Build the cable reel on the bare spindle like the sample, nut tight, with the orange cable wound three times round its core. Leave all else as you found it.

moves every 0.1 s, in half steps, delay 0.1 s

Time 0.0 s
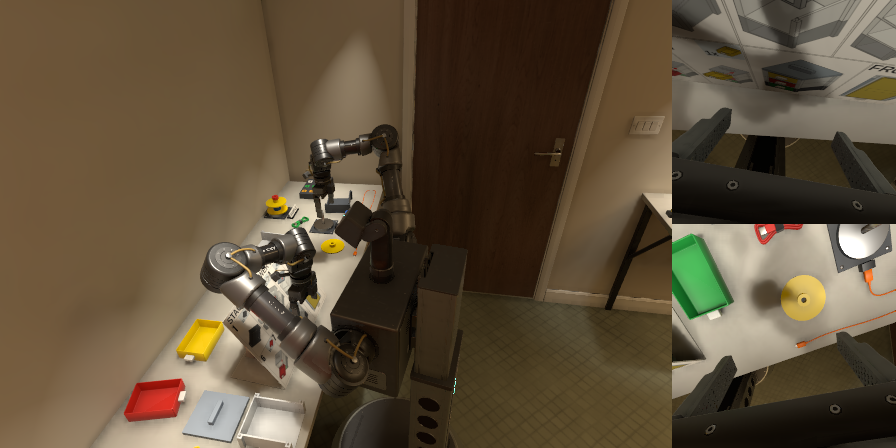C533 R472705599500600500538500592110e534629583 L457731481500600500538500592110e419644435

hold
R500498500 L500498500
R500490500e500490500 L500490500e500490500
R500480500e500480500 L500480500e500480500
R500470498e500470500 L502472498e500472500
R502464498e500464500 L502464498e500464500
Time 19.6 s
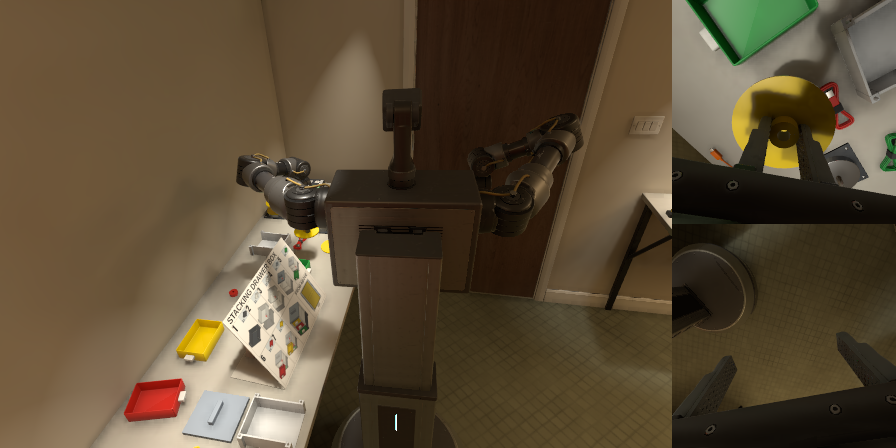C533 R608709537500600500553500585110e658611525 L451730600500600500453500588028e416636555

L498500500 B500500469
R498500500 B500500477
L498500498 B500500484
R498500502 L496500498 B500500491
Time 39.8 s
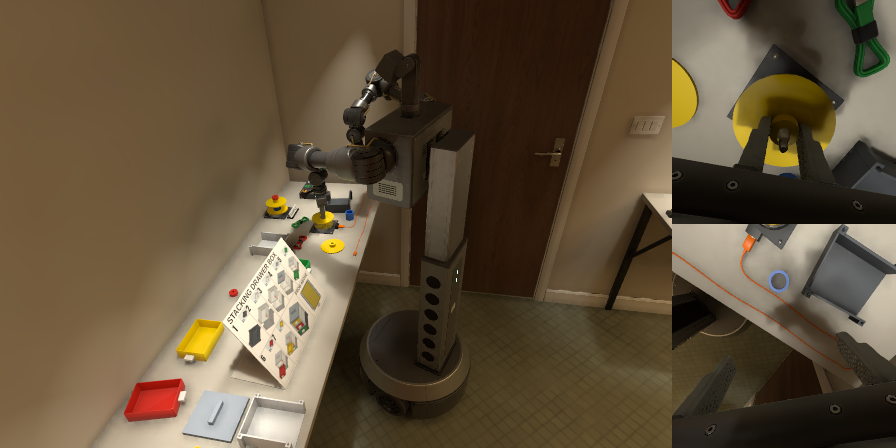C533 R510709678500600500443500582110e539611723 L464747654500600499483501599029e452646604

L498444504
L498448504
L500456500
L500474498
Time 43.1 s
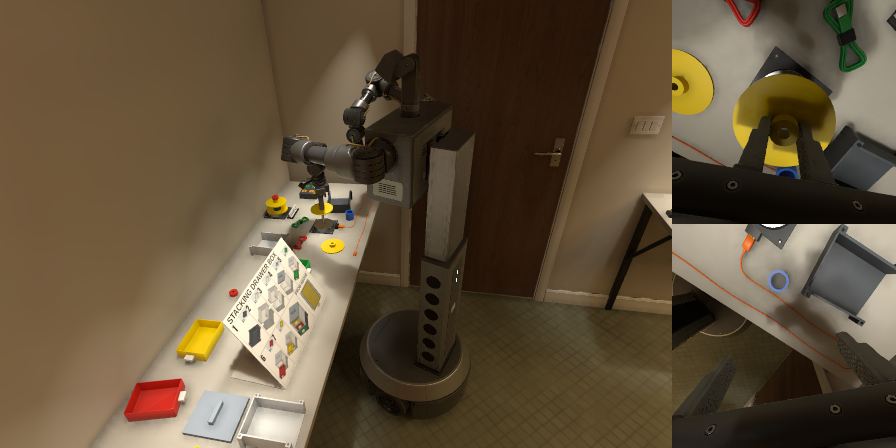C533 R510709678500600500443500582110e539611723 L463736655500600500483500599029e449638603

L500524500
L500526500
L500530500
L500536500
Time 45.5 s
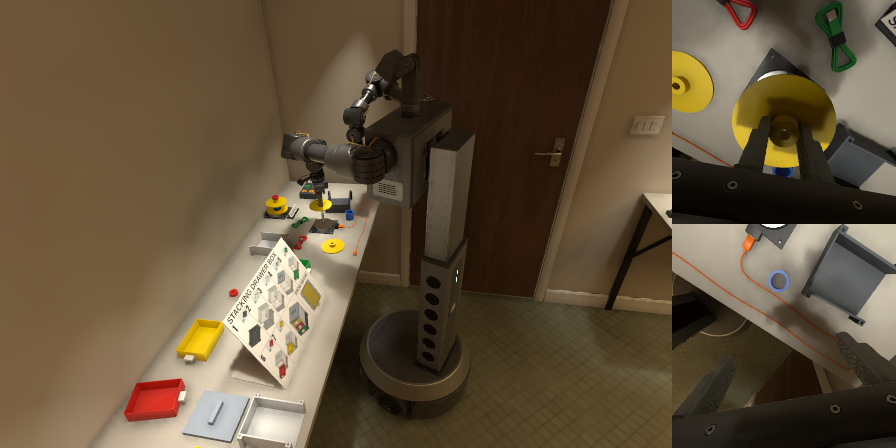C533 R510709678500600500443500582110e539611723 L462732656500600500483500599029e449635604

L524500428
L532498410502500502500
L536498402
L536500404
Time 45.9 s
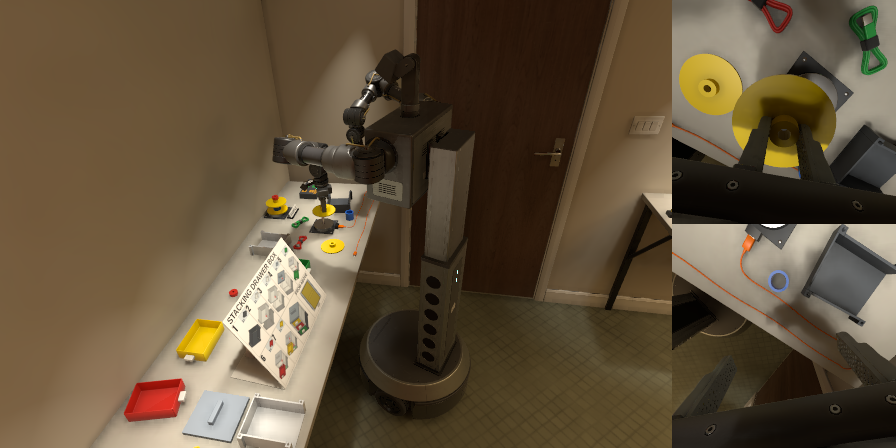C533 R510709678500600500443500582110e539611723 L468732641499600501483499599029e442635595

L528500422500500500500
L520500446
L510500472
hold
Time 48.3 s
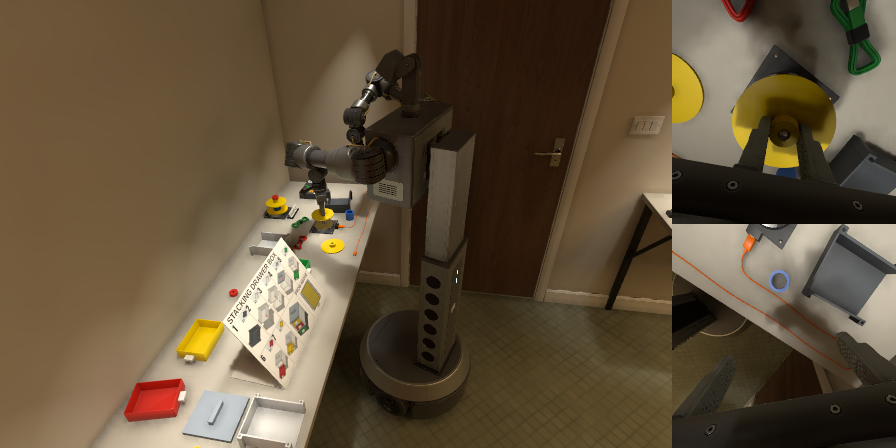C533 R510709678500600500443500582110e539611723 L464745655500600500483500599029e451644604

L498552504
L498540504
L498530504
L498520504
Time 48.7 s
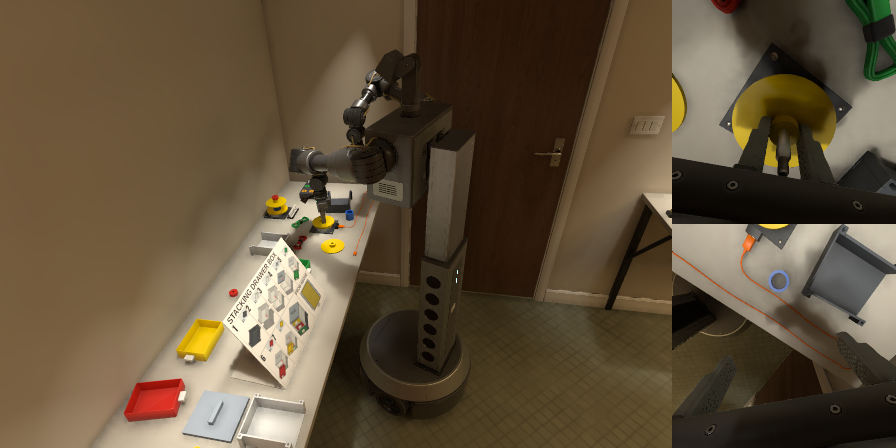C533 R510709678500600500443500582110e539611723 L464755654500600500483501599029e454652605

L498512504
hold
hold
hold
L498506504500500500519
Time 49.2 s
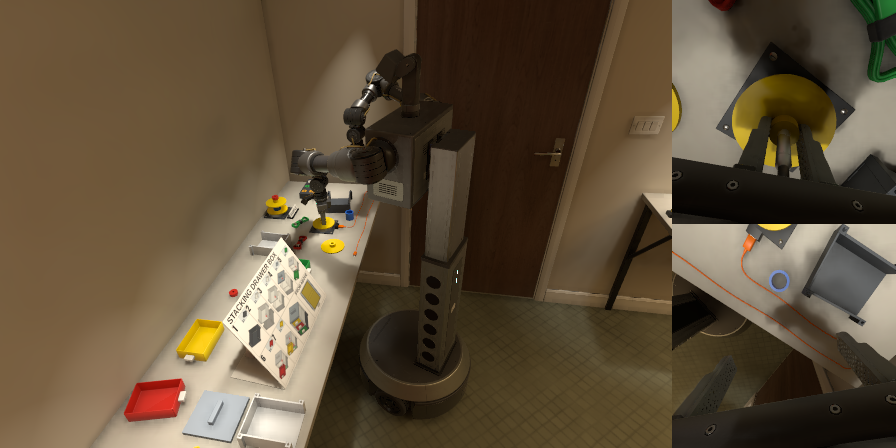C533 R510709678500600500443500582110e539611723 L464757655500600500483500599029e455653605

hold
hold
hold
hold
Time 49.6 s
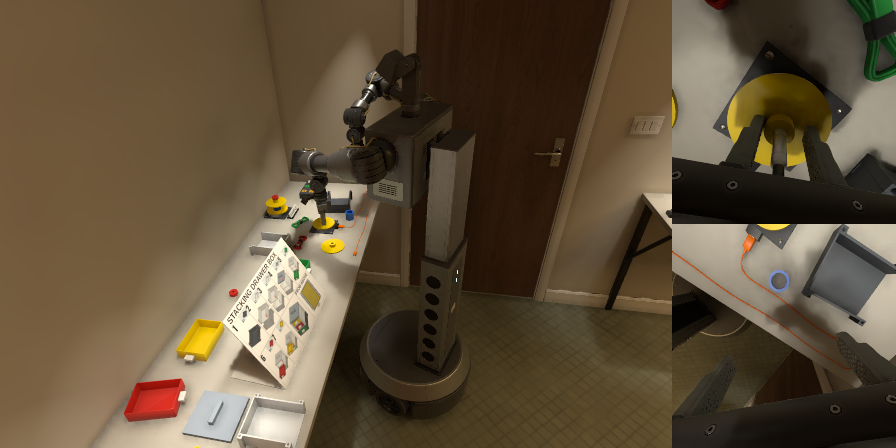C533 R510709678500600500443500582110e539611723 L463757656500600500483500599047e455653605

hold
R496508496500500500460 L500496494
R488526492500500500460 L500476494
R480550488500500500460 L500446498
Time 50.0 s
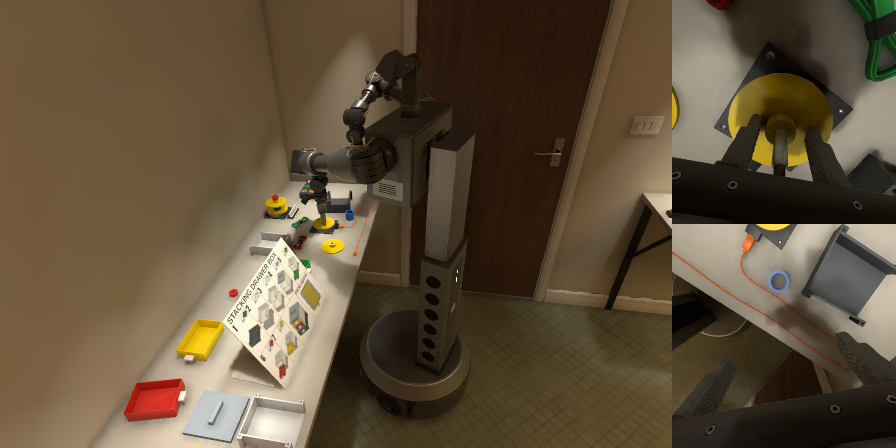C533 R510710678500600500443500582110e539612723 L464756655500600500483500599048e455653605

R474570484 L500420500
R470584480500500500465 L492408498
R466592478e458572474 L478408492
R464594478e458572466 L454426482498488500500
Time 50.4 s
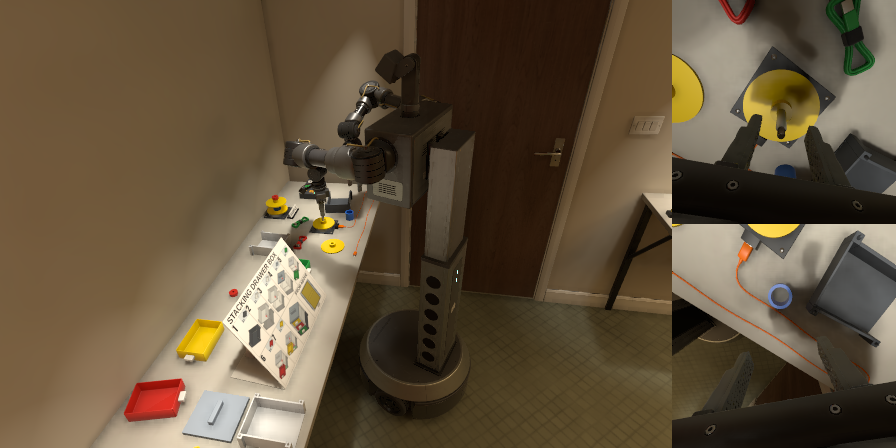C533 R504725674501600500443501582070e532623720 L462740655500600500483500599048e450643603

R466590478 L426454470500470500500
R470576480 L408480464500458498500
R478556486 L400492460500454498500
R486532492 L400494460500456500500
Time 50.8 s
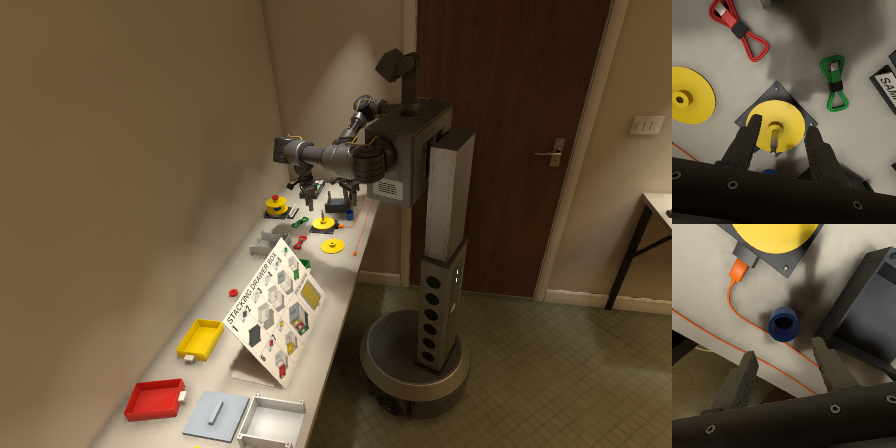C533 R497742670501600500443501582060e525637713 L447731649500600500463500593048e442635596

R496514498 L400494460500460500500
L404496462500462500500
L408498466500464500500
L422498470500468502500
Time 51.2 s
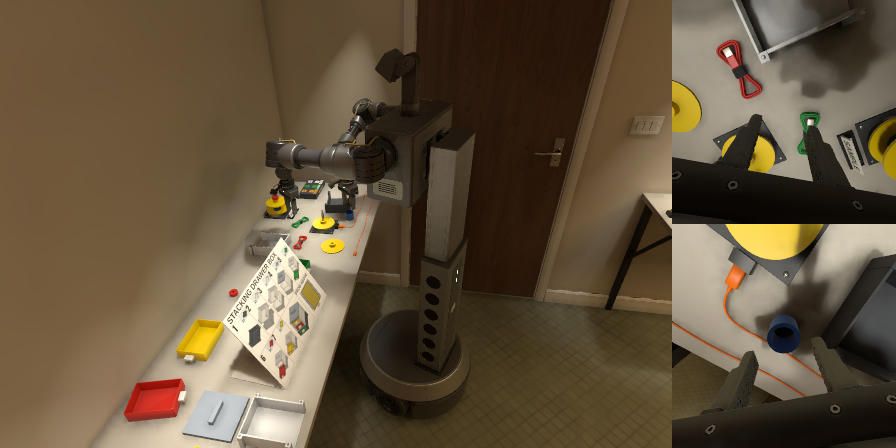C533 R497745670500600500443500582060e524641712 L427731641501600500438500578048e436635587

L440498476500476502500
L464498486498486500500
L486500494498494500500
L498500500
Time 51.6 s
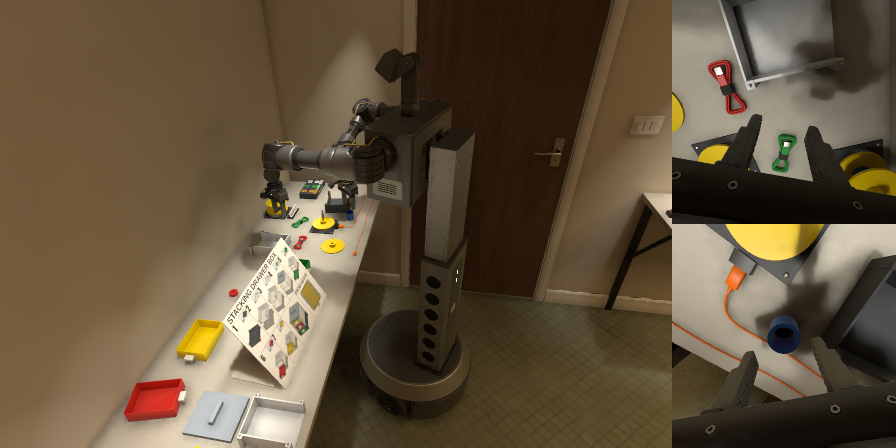C533 R496745670500600500443500582060e524641712 L415730637501600500427501568048e434636585

hold
hold
R498516496
R498536496
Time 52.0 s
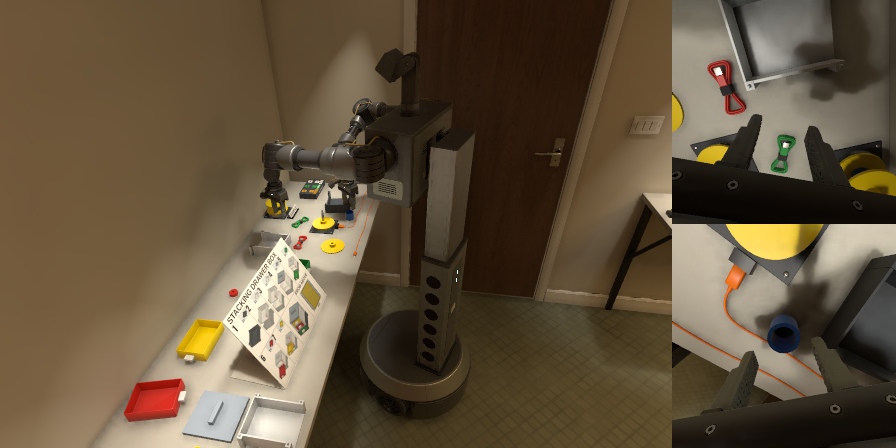C533 R496745670500600500443500582060e524641712 L415730637500600499426501568048e435636585

R498550496
R498552500
R500548500e498532490
R500540500e498524492
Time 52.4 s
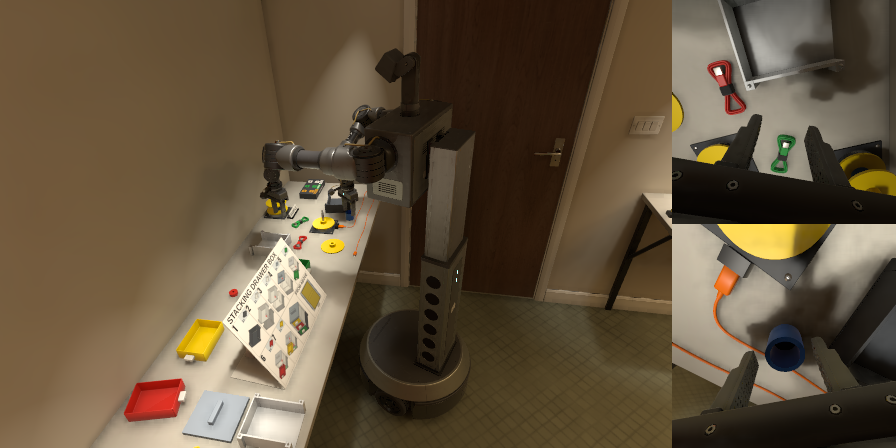C533 R496755669501600500443501582060e523648710 L415730637500600499426501568048e435636585

R500522500
hold
hold
hold
R500500500500500500460
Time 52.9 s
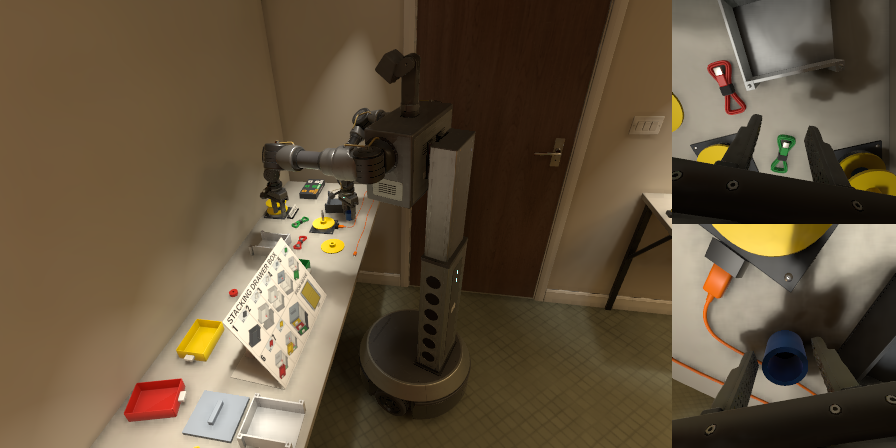C533 R496759669500600500443500582060e523651708 L415730637500600499426501568048e434636585

R500500500500500500460
R500500498500500500460
R500500498500500500460
R500500500500500500490
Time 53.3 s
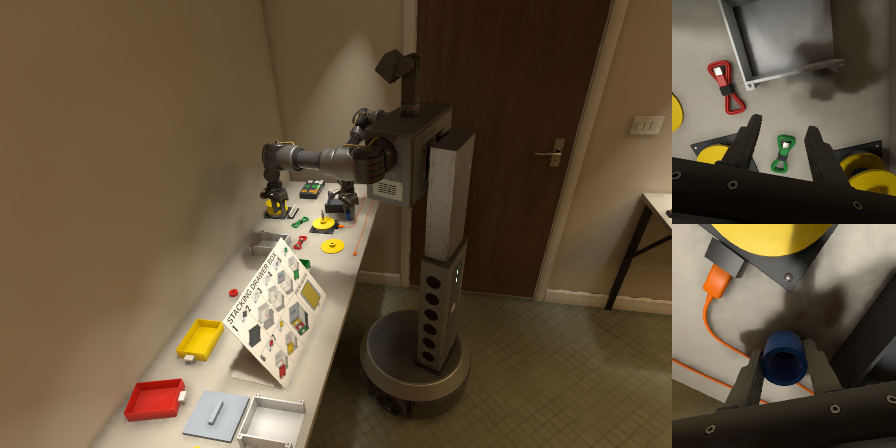C533 R496759669500600500443500582041e523651708 L415730637500600499426501568048e434636585

R500500500500500500490
R502488500500500500490
R502464500
R500434500
R498408500
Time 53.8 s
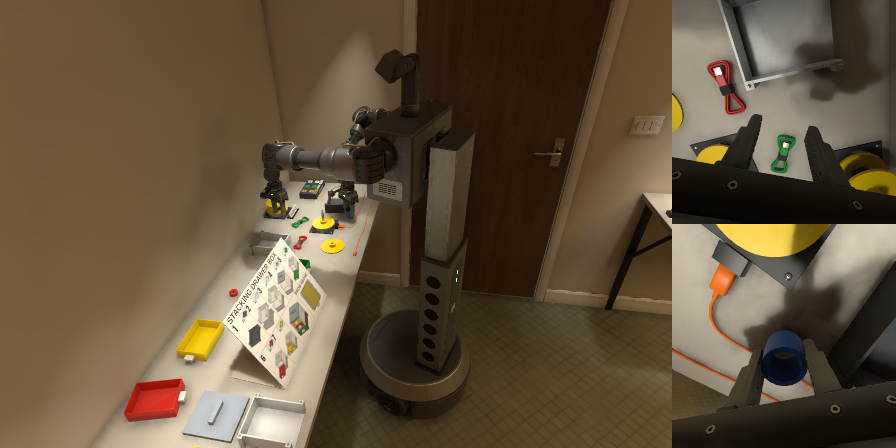C533 R496755669500600500443500582041e523649709 L415730637500600499426501568048e434636585

R488398494e492420508
R466398484e476418486
R440418472
R412450460
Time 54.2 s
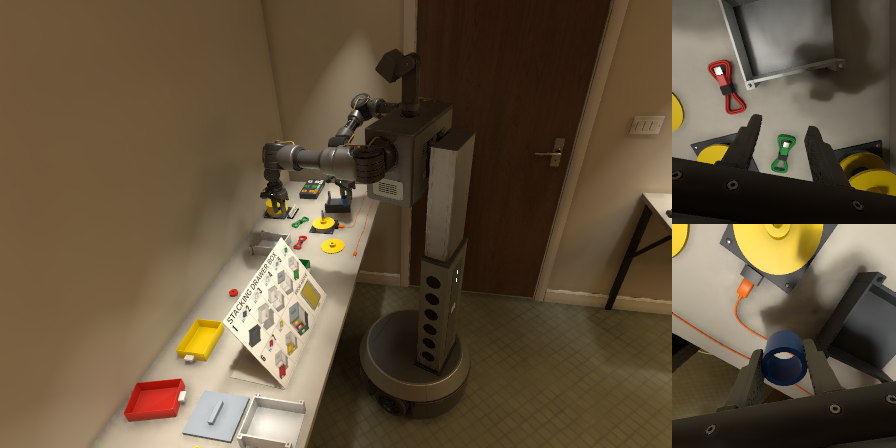C533 R491734667500600500443500582041e521634710 L416730637500600499426501568048e435636585

R406478456
R410488458
R424492466
R436496470
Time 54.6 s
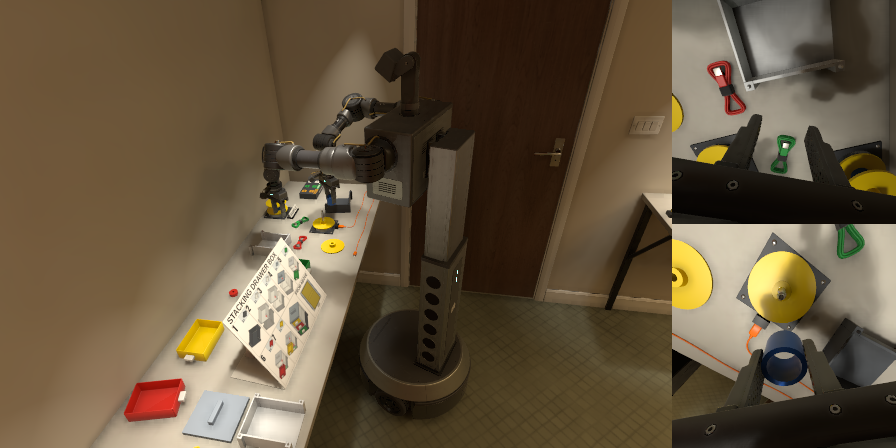C533 R473729659501600500443501582041e511630698 L415730637500600499426501568048e435636585

R450508478
R464526482
R478546490
R490560496e494536480
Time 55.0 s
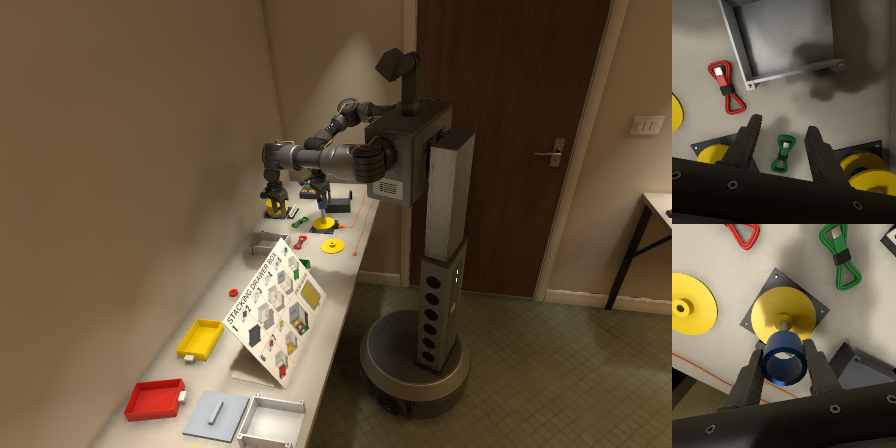C533 R464733654501600500443501582041e505633689 L416730637500600499426500568048e435636585

R498564500
R502558500
R502542500
R502520500502500502500
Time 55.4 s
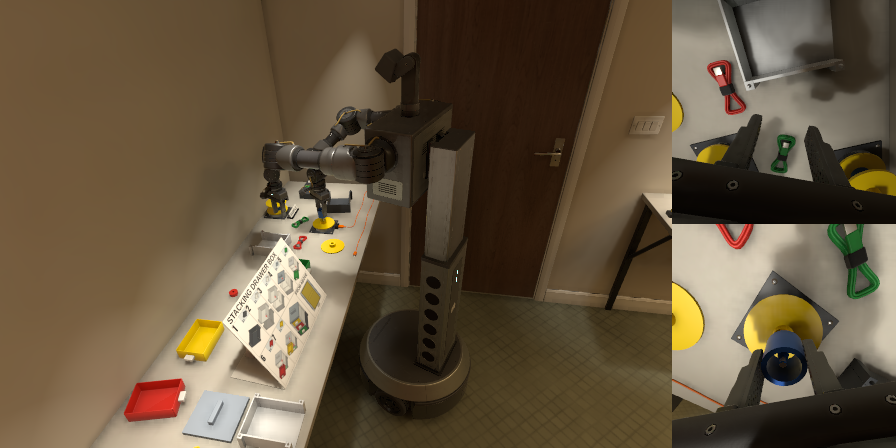C533 R463745654501600499443501582041e504641685 L415730637500600499426501568048e435636585

hold
hold
hold
R500506498
R502512498
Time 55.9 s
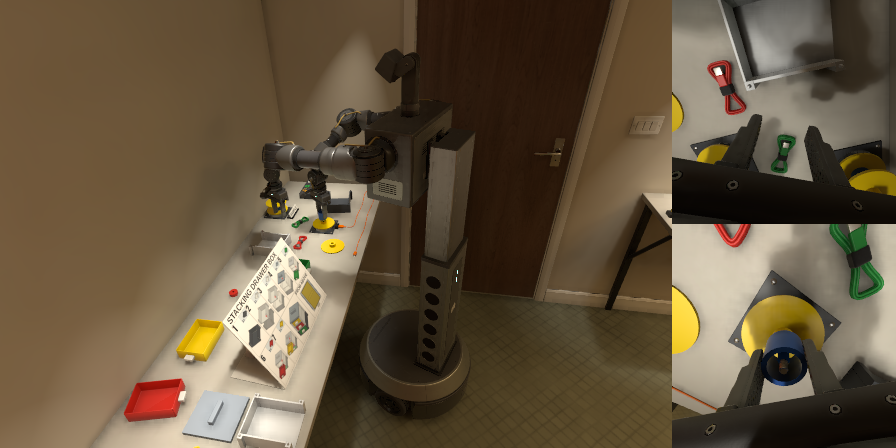C533 R463746654500600500443500582041e504643684 L415730637500600499426501568048e435636585

R502516498
R500514498
R498510500
R496506502
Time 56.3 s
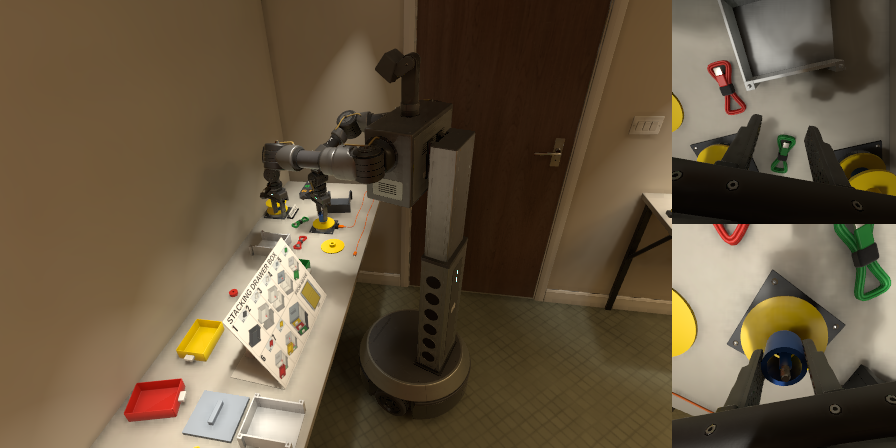C533 R463749654500600500443500582041e504645683 L415730637500600499426501568048e435636585

R498502498
R502502496
R504500496
R506502500
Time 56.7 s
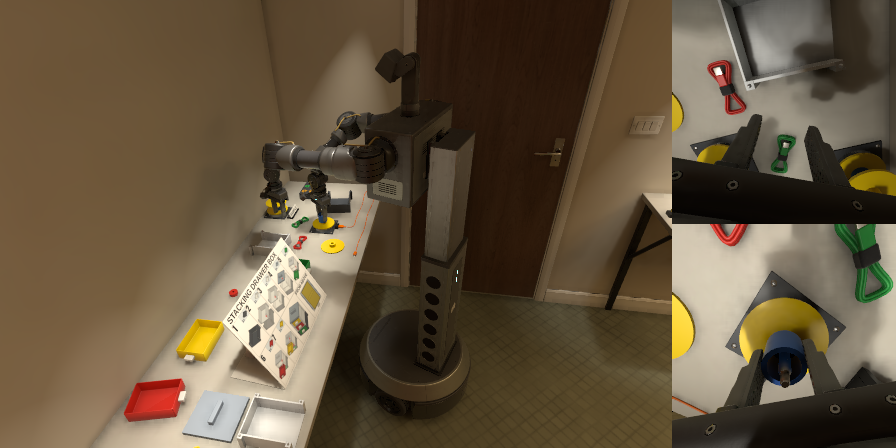C533 R463750654500600500443500582041e504646683 L416730637500600499426501568048e435636585

R504500502498500500500
R500502504
hold
R498502500
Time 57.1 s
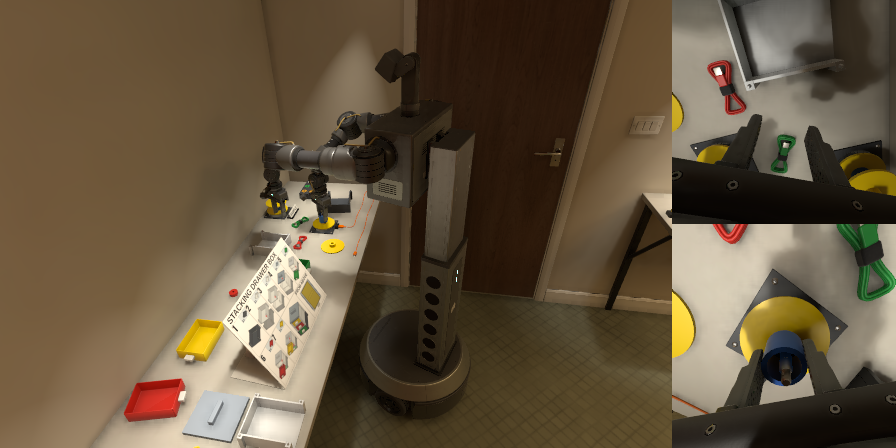C533 R463751654500600500443500582041e504646684 L415730637500600499426501568048e435636585

R498506498
R500510498
R502512500
R502512500
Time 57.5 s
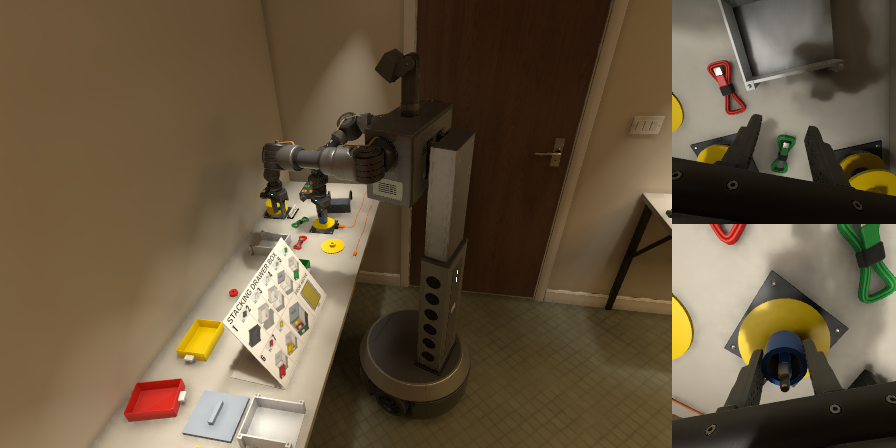C533 R463752654500600500443500582041e504647683 L415730637500600499426501568048e435636585

hold
hold
hold
R500502500500500500519
hold
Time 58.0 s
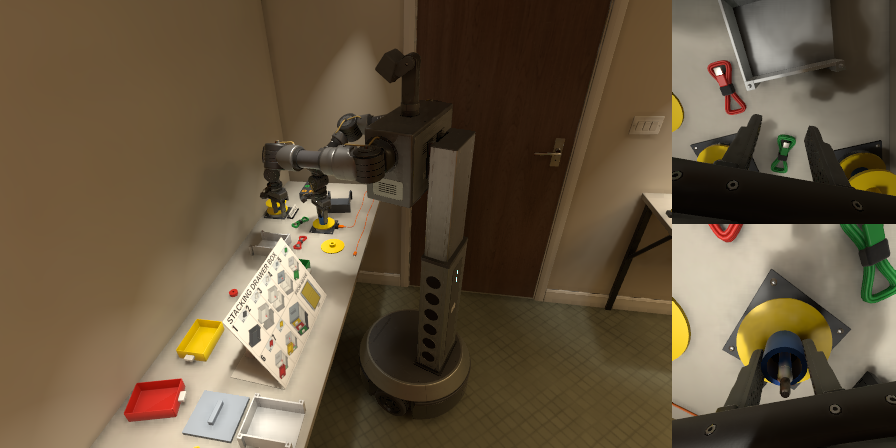C533 R463753654500600500443500582041e504648683 L416730637500600499426501568048e435636585

hold
hold
hold
hold
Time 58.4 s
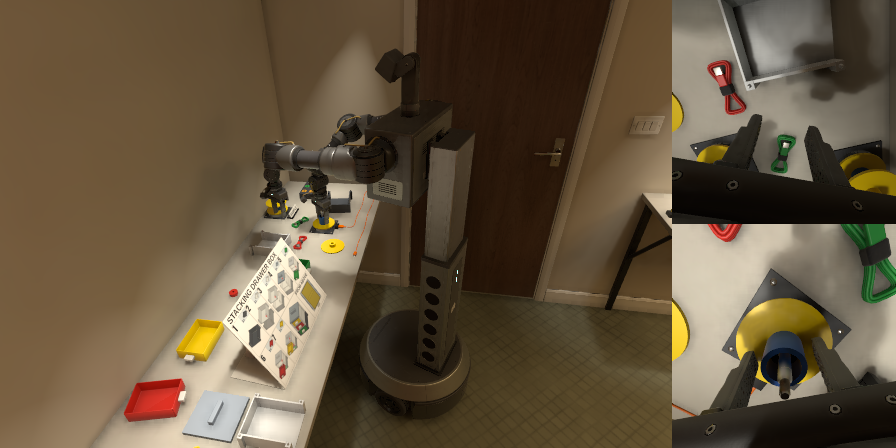C533 R463754654500600500443500582060e504648683 L415730637500600499426501568048e435636585

R500486498
R500464498
R500436500e496450516 L512500496502504500500
R502410502e496428520 L532502486502512500500
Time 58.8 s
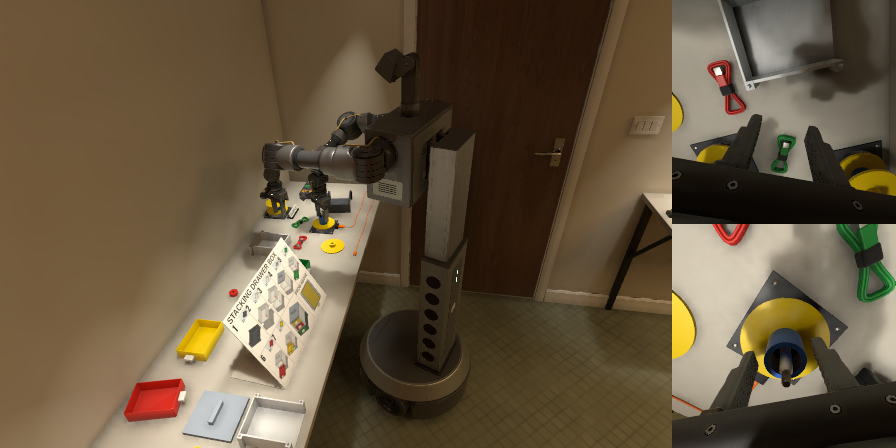C533 R463749654500600500443500582060e504646683 L416730637500600500427501568048e435636585

R524408512 L556504474500522500500
R560428530 L580506464500532500500
R592460546 L596508458500538500500
R604478556 L606510458500542500500
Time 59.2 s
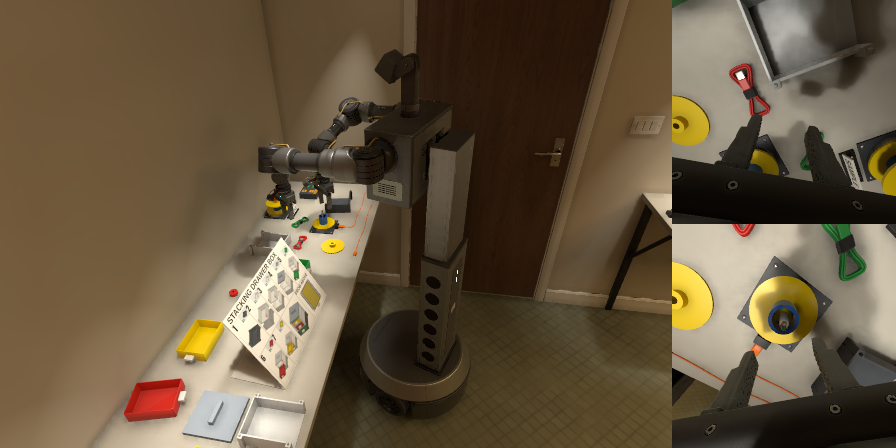C533 R471733657500600500443500582060e507633692 L428732631500600500440500580048e431636578

R608492556 L606510456498544500500
R608496554e564488576 L606514454498546500500
R606498552 L604518452500548498500
R602496550 L604522454500550498500
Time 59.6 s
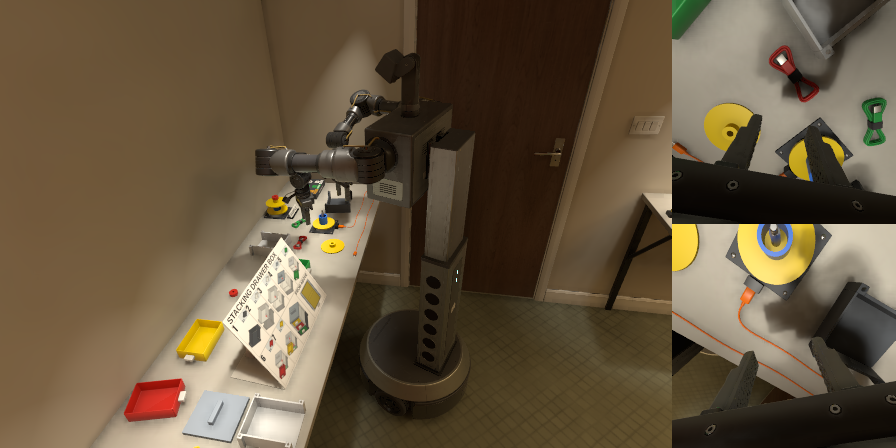C533 R493731669499600500443500582060e521630710 L450734622499600500468500595048e428636573

R590498544 L602530454498548498500
R568498536 L596538460498540500500
R542500522 L578540468500530500500
L552538476500522500500
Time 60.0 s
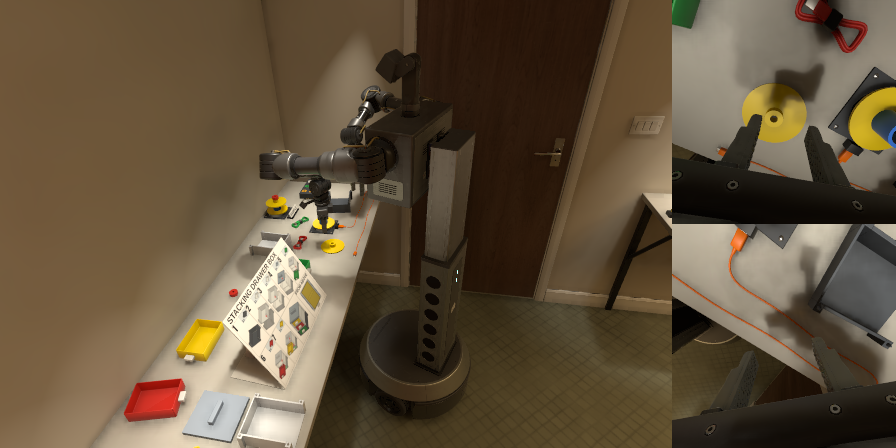C533 R509730677499600500443500582060e534629721 L470741613500600500498500600048e430642576

R502500500 L528528484500514498500
L512514492
hold
hold
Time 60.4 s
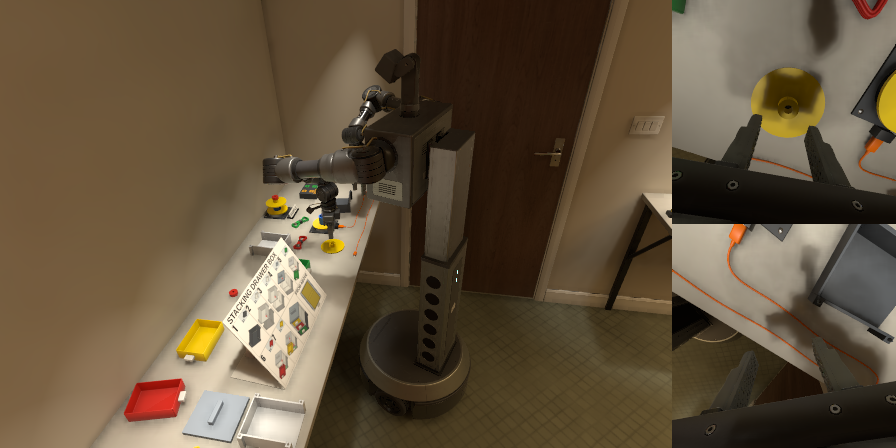C533 R510730677500600500443500582060e536629723 L475745610500600500507500600048e433648578

hold
L498520502
L496544502
L496562502
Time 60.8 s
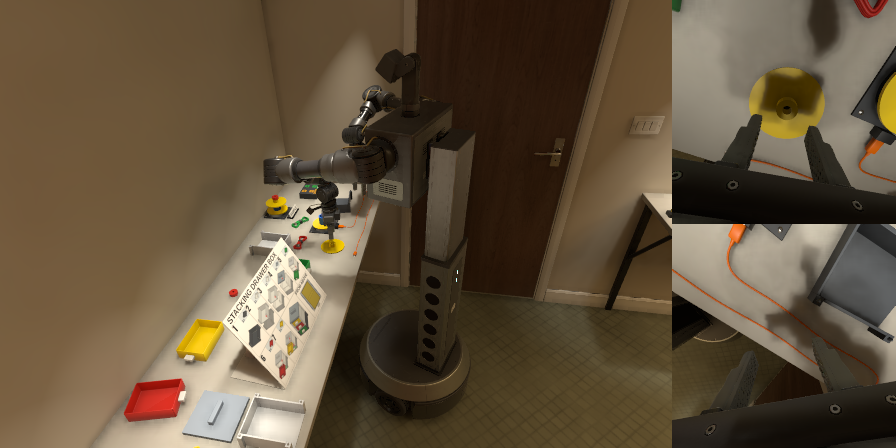C533 R510730677500600500443500582060e536629723 L475748611500600500507500600048e433649578

L496564504
L498558502
L500546500
L500526500
